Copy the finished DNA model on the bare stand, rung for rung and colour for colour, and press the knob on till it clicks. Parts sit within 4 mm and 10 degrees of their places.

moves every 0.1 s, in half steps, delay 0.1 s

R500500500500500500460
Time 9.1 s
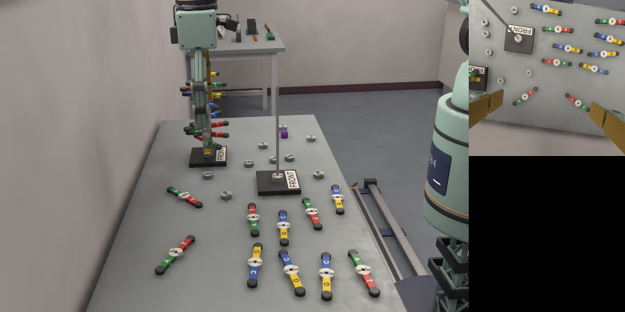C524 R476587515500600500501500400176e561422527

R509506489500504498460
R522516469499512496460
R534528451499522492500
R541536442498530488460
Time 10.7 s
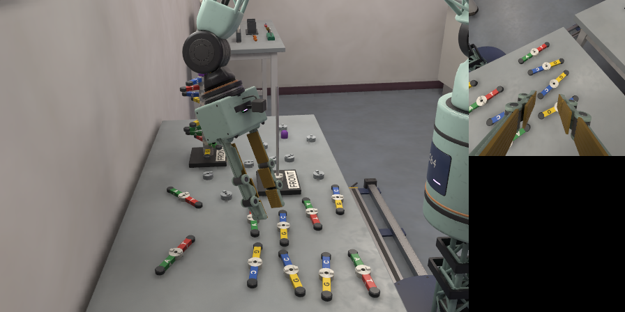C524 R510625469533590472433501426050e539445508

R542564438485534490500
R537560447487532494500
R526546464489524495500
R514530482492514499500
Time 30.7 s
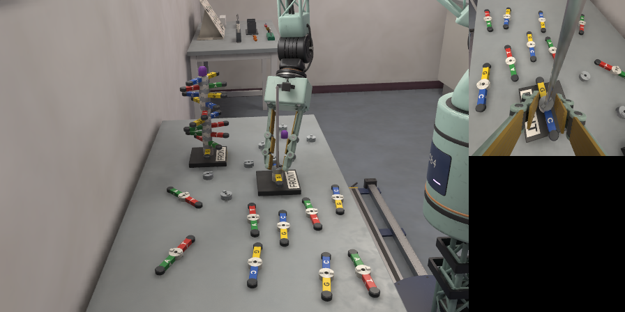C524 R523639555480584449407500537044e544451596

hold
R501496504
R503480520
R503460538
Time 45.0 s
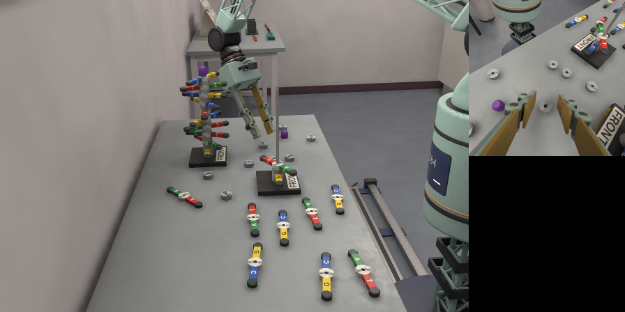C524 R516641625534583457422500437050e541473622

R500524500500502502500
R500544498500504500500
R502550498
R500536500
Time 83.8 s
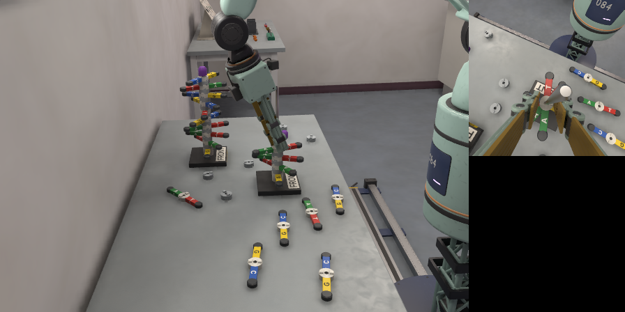C524 R523623554535593511530500405040e542437543

hold
hold
R498496500
R498486500
R513470506500498500500
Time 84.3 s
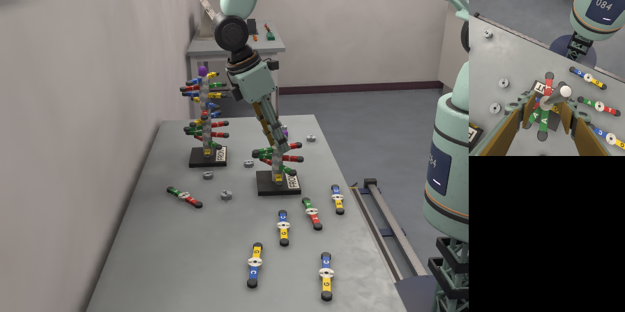C524 R523623554535593511530500405050e543437543

R537452517500496500500
R561444534500494500500
R576448552500494498500
R578466570502494498500
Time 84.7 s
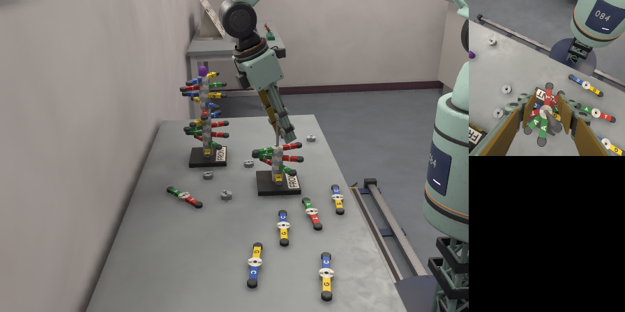C524 R529614558534593512533500406050e551429545

R570486586
R557504597
R542522605
R530536607
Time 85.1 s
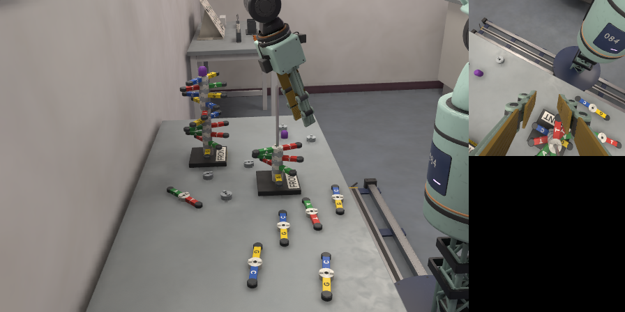C524 R543610574533593512535500406050e561423556

R522546606
R518550607504502497500
R516552605
R516554605504502499500
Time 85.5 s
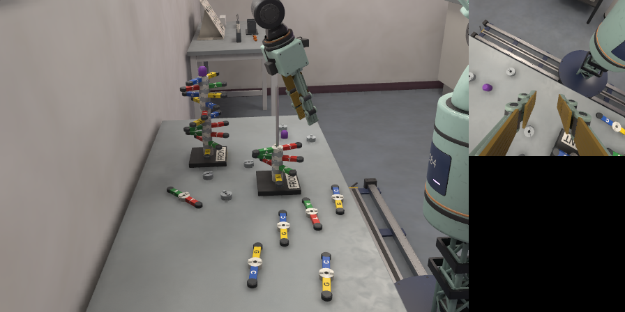C524 R549619596535593511534498406050e557429573

R518556605
R520556604
R526554603506500501500
R529552595
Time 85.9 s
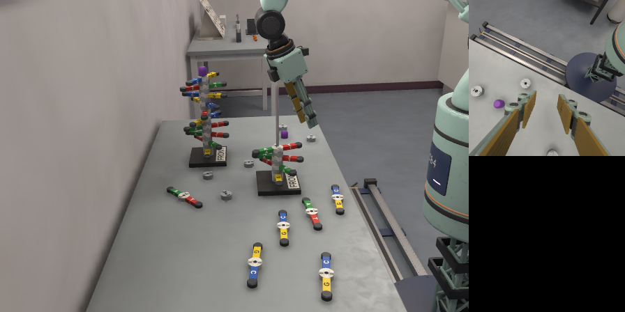C524 R553630617536593510532498405050e554439592

R531550583
R524540559
R512526533504500501500
R504512512
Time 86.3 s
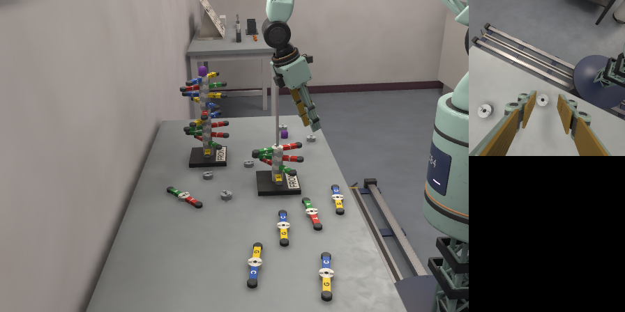C524 R559640634536593510532498405050e554447608

hold
hold
hold
R500524502
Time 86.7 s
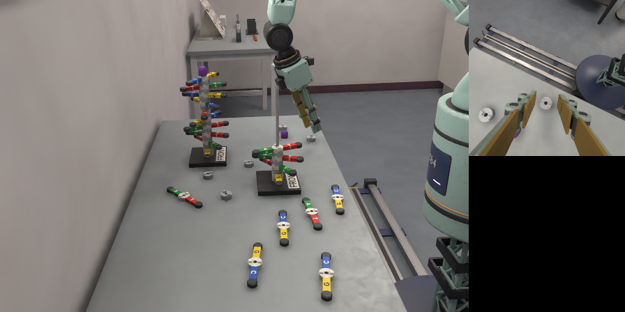C524 R559641635535593511532500405050e554448609

R500544502
R500550502
R500534500502500500500
R500518500
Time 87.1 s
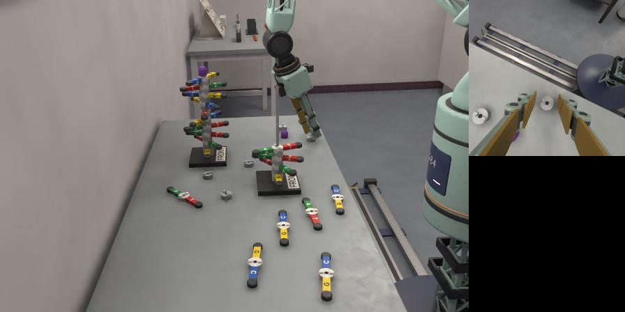C524 R559648635536593511532500405050e550454612

hold
hold
R500500500500500500470
hold
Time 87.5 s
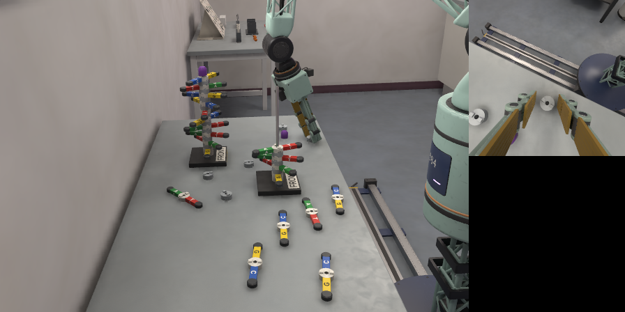C524 R559650635535593512532500405050e548456612

hold
hold
hold
hold
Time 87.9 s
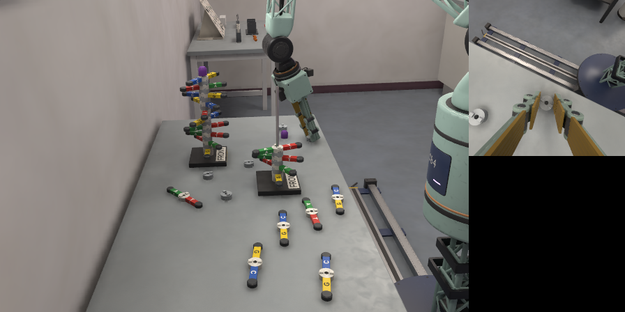C524 R559650635536593512532500405029e548456612

hold
hold
R497478494500498500500
R494454485500494500500
R485426466500488500500
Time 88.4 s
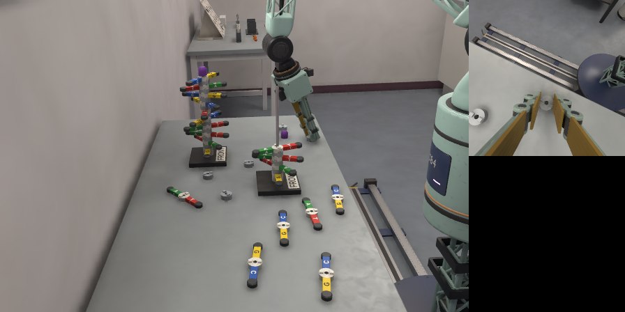C524 R559649635536593512532500405029e549455611

R477414451500480500500
R471406437500474498500
R471406433500470498500
R471408433497466496500
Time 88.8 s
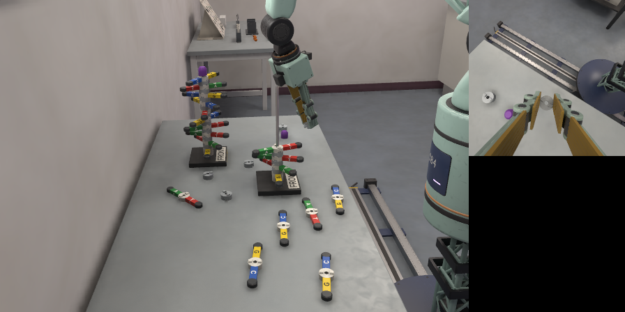C524 R555632626532593518545502411029e555440596

R471408433497464496500
R469410434498464498500
R466412430498464498500
R466414426498464498500
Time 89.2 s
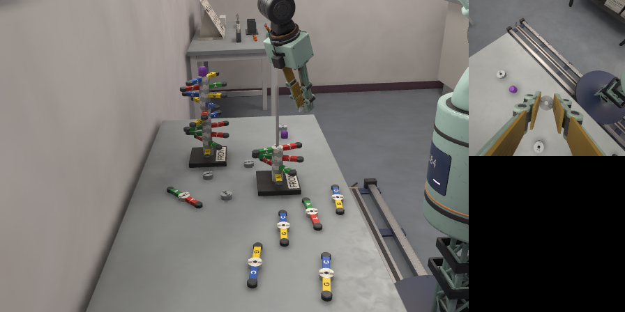C524 R549613612527593526566502425029e564424575

R466418424497464496500
R465422420497464496500
R463428416498466498500
R460434412498466498500
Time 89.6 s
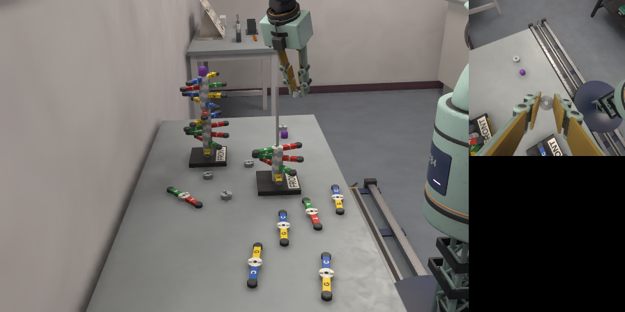C524 R542596596520592533583501445029e577413557

R458438409496466499500
R457442407496468499500
R457446405496468499500
R455454401498468500500
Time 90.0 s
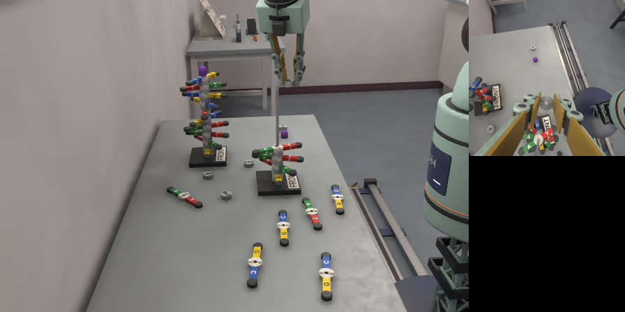C524 R533582578513592537594501466029e588406543

R455462401498470500500
R461476416496474499500
R469488437496480499500
R481502464
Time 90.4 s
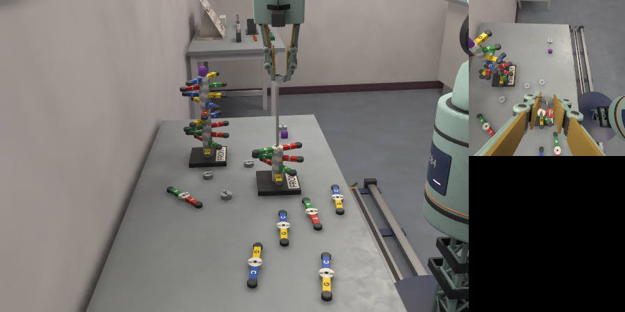C524 R525574559505592539599500487029e593404533

R494506485496496501500
hold
hold
hold
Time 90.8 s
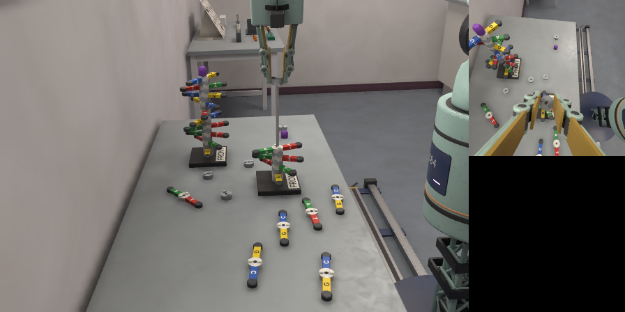C524 R523574554503593538600500492029e593404531

hold
R500502498
R498508498
R498512498
R500512500
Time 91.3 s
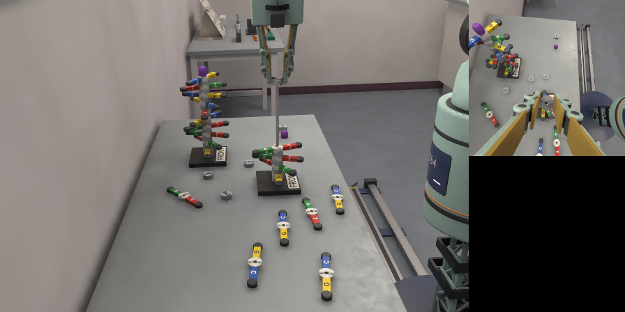C524 R523575554503593537600500492029e593404531

R500510500
R500512500
R500510500
R500506500
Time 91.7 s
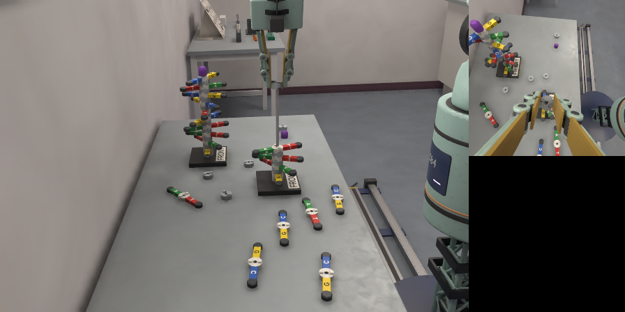C524 R522578554503593538600500492029e590405531

hold
hold
hold
R500524500
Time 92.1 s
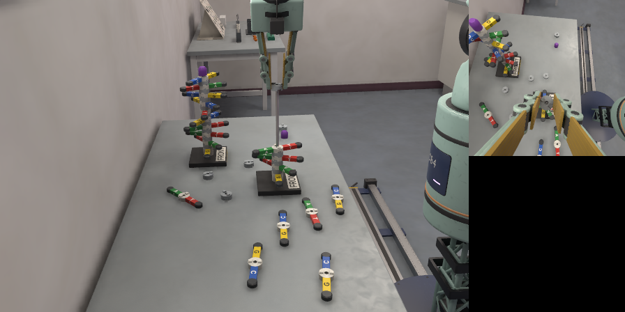C524 R522578554503593537600500492029e590405531

R500552500
R498582500
R500592500
R500598500
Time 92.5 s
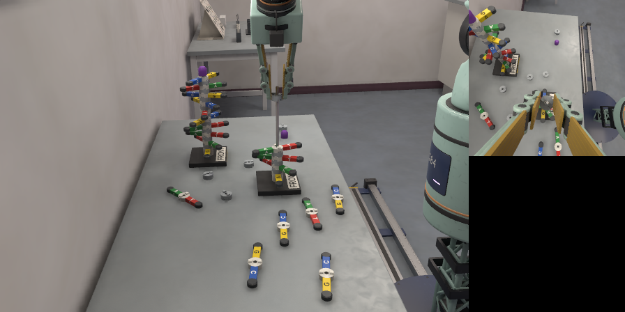C524 R522588554504593538600499492029e581409530

R500596500
R500588498
R500578500
R500562500
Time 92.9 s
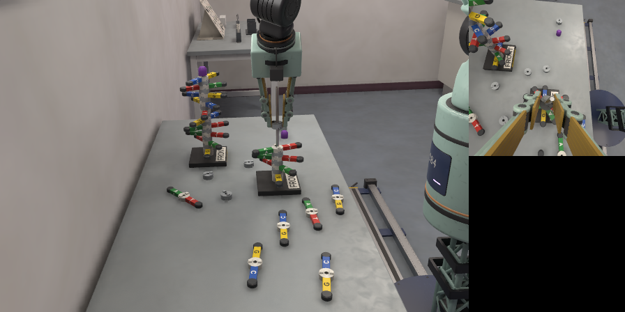C524 R522608554504592538600499492029e564420528

R500550500498500502500
R500536500
R500524500
R500512500
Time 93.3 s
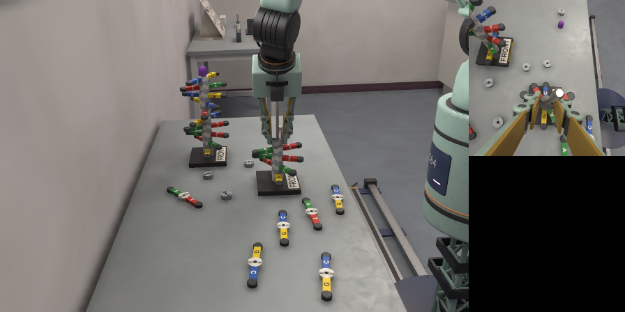C524 R522619554504593538600500492029e554428526

hold
hold
R500500500
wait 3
R500500500500500500521
hold
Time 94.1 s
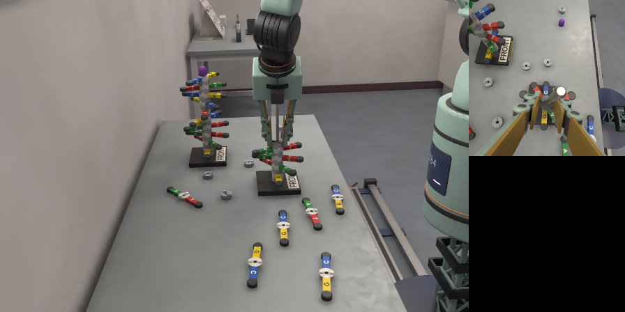C524 R522620554503593538600500492029e553428526

hold
hold
hold
hold
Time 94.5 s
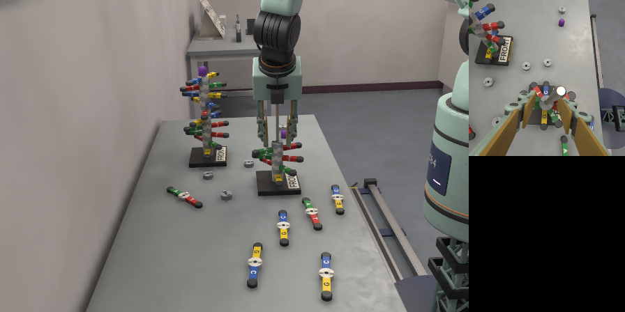C524 R522620554503593538600500492050e553428526

hold
R498494488
R499484474502502500500
R506482457506506499500
R519490445510512499500
